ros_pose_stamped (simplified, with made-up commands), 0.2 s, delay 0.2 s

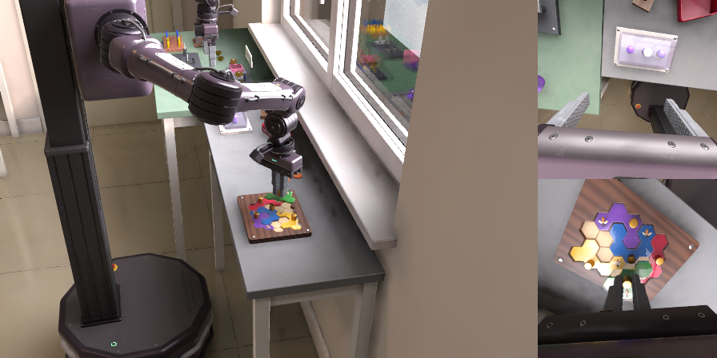R 432 -284 71, 0 0 -100, -58 82 0, 12. L 349 322 233, 0 0 -100, 0 -100 0, 110. Base. Camera 76 -1529 936, 21 82 -54, 97 -25 1
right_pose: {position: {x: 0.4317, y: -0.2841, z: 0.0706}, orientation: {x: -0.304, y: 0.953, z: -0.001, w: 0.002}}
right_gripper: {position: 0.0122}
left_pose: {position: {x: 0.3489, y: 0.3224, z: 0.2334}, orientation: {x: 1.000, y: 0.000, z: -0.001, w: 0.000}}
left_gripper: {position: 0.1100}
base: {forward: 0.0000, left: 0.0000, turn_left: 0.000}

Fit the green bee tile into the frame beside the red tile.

right_pose: {position: {x: 0.4320, y: -0.2778, z: 0.0652}, orientation: {x: -0.290, y: 0.957, z: -0.001, w: 0.001}}
right_gripper: {position: 0.0000}
left_pose: {position: {x: 0.3488, y: 0.3222, z: 0.2335}, orientation: {x: 1.000, y: 0.000, z: 0.000, w: 0.000}}
